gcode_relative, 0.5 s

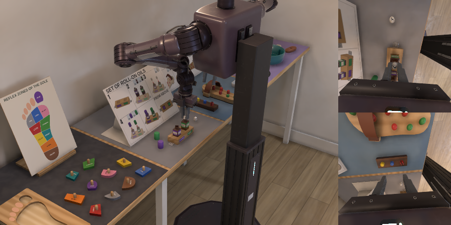R 285 -236 152, -3 26 -97, -99 -10 0, 46. L 201 68 102, 0 -2 -100, -99 -11 0, 14. Base. Camera -953 1505 1196, 57 -65 -50, -75 -66 0

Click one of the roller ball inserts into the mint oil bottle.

T2 G91 G1 X-0.2 Y-0.1 Z-8.3 A0.0 B0.0 C0.0 S32.4
